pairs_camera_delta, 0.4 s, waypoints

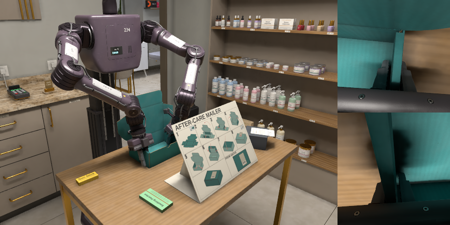R -104 225 1194, 23 97 11, 72 -25 65, 17. L 8 152 1386, -28 75 59, 72 -24 65, 17. Base. Camera 1454, 0 -93 -36

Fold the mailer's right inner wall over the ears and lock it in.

R: position x=+2 y=-6 z=-6 rotation rx=-1.8 ry=+0.6 rz=-1.4 grip=+13 | L: position x=+2 y=-6 z=-2 rotation rx=+2.7 ry=-0.7 rz=+1.9 grip=+13 | base forward=+0 left=+0 turn_left=+0.0
